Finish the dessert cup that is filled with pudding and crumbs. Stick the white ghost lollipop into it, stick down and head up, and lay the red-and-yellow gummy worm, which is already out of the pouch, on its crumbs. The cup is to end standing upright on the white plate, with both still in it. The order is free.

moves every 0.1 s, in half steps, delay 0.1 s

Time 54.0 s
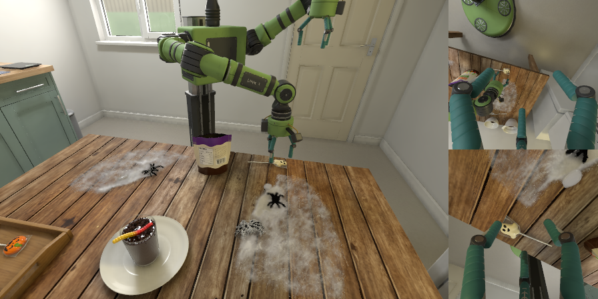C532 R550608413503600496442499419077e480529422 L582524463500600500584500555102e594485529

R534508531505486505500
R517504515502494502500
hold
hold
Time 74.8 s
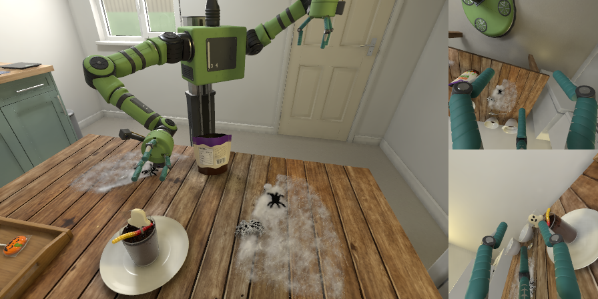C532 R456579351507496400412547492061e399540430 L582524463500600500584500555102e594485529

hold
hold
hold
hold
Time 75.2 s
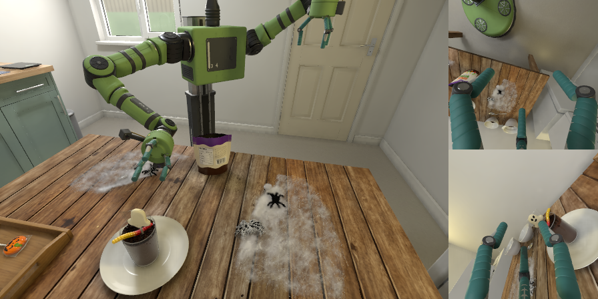C532 R456579351507496400412547492061e399541430 L582524463500600500584500555102e594485529

hold
hold
hold
hold
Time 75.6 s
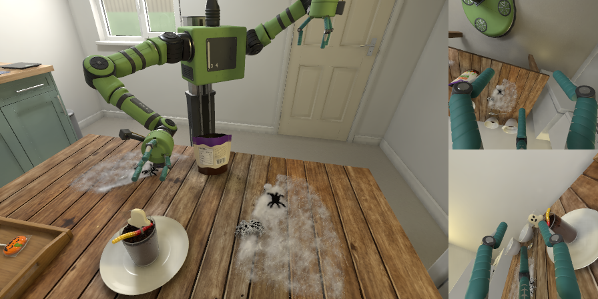C532 R456579351507496400412547492061e399541430 L582524463500600500584500555102e594485529

hold
hold
hold
hold
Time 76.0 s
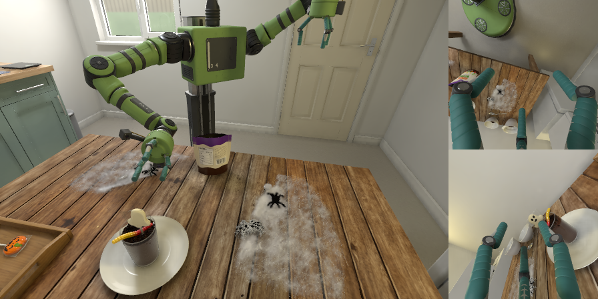C532 R456579351507496400412547492061e399541430 L582524463500600500584500555102e594485529

hold
hold
hold
hold
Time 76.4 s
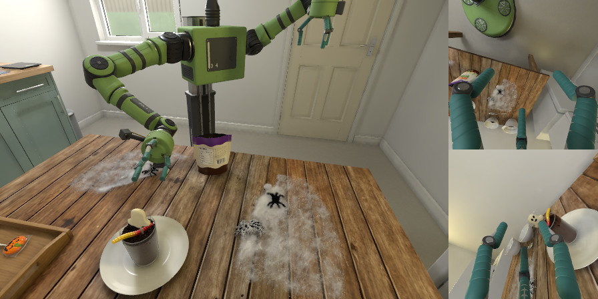C532 R456579351507496400412547492061e399541430 L582524463500600500584500555102e594485529

hold
hold
hold
hold
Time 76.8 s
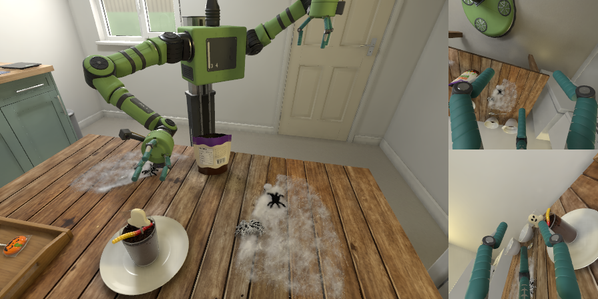C532 R456579351507496400412547492061e399541430 L582524463500600500584500555102e594485529

hold
hold
hold
hold
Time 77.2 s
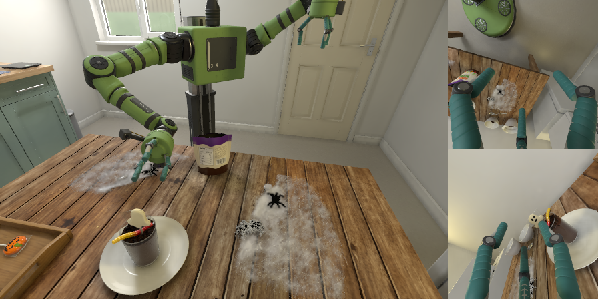C532 R456579351507496400412547492061e399541430 L582524463500600500584500555102e594485529

hold
hold
hold
hold
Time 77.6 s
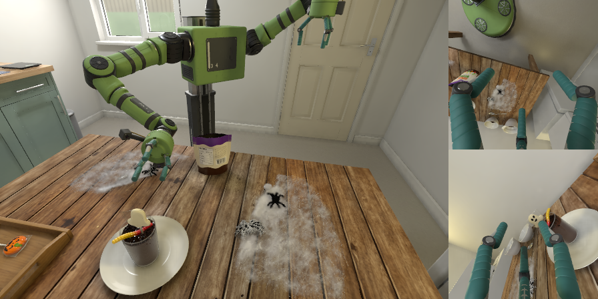C532 R456579351507496400412547492061e399541430 L582524463500600500584500555102e594485529

hold
hold
hold
hold
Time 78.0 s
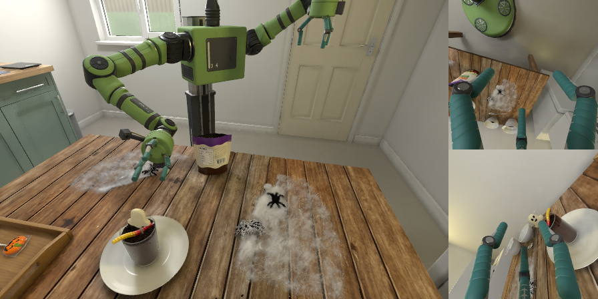C532 R456579351507496400412547492061e399541430 L582524463500600500584500555102e594485529

hold
hold
hold
hold
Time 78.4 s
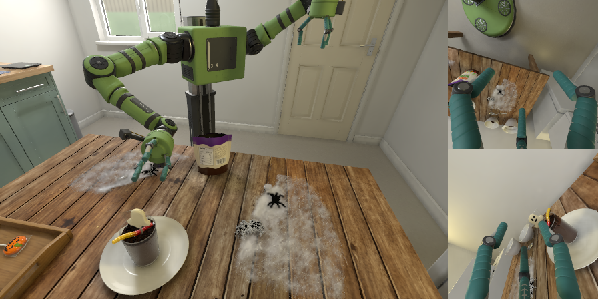C532 R456579351507496400412547492061e399541430 L582524463500600500584500555102e594485529

hold
hold
hold
hold
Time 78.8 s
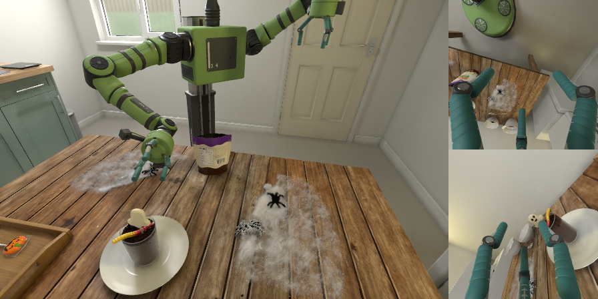C532 R456579351507496400412547492061e399541430 L582524463500600500584500555102e594485529

done
